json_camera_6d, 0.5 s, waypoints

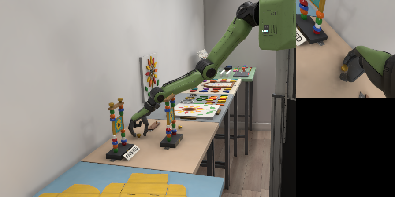R -44 181 1613, 6 97 22, -100 5 5, 35, tips 15 22 124, 24 72 125, 6 72 125, -10 40 66. Base. Camera 554, -6 -97 -22
{"arm": {"position": [-0.044, 0.181, 1.613], "rotation": [-0.033, 0.224, -0.974, -0.998, 0.052, 0.045], "gripper": 0.035, "thumb": [0.015, 0.022, 0.124], "index": [0.024, 0.072, 0.125], "middle": [0.006, 0.072, 0.125], "ring": [-0.010, 0.040, 0.066]}, "base": [0.000, 0.000, 0.000]}

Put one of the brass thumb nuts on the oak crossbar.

{"arm": {"position": [-0.045, 0.181, 1.614], "rotation": [-0.032, 0.223, -0.974, -0.998, 0.053, 0.045], "gripper": 0.026, "thumb": [0.015, 0.027, 0.124], "index": [0.024, 0.068, 0.125], "middle": [0.006, 0.067, 0.125], "ring": [-0.010, 0.040, 0.066]}, "base": [0.000, 0.000, 0.000]}
